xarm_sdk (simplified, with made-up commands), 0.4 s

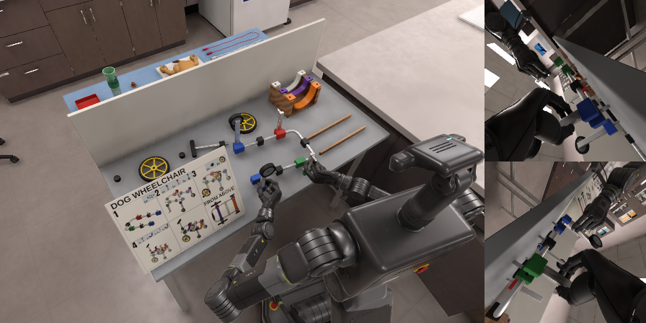R 446 -48 115, 100 9 0, -9 100 0, 14, tips 14 32 124, 25 61 125, 6 61 125, -10 43 56, -22 42 51. L 426 174 92, 100 9 0, -9 100 0, 14, tips 16 -30 124, 25 -59 126, 7 -60 125, -10 -43 55, -22 -42 51. Base. Camera -179 521 1179, 55 -22 -81, -33 -94 3
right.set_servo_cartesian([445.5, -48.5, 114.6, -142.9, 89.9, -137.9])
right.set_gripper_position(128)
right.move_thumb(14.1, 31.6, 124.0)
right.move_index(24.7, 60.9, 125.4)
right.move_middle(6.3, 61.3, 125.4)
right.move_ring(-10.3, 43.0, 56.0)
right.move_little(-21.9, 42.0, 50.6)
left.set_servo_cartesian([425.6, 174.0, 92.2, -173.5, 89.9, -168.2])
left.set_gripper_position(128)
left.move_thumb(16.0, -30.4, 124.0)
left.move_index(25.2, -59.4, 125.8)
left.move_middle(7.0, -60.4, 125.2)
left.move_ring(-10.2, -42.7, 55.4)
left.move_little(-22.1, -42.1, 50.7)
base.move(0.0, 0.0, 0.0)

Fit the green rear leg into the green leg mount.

right.set_servo_cartesian([446.4, -48.4, 114.2, -146.1, 89.8, -141.1])
right.set_gripper_position(3)
right.move_thumb(18.1, 61.6, 112.0)
right.move_index(21.8, 46.4, 120.3)
right.move_middle(5.3, 46.1, 118.2)
right.move_ring(-10.7, 42.5, 55.7)
right.move_little(-21.5, 42.0, 50.5)
left.set_servo_cartesian([427.4, 174.5, 91.7, -126.5, 89.9, -121.3])
left.set_gripper_position(3)
left.move_thumb(18.9, -61.3, 111.0)
left.move_index(21.1, -42.6, 118.9)
left.move_middle(5.7, -47.5, 119.1)
left.move_ring(-10.5, -42.2, 55.8)
left.move_little(-21.7, -42.1, 50.6)
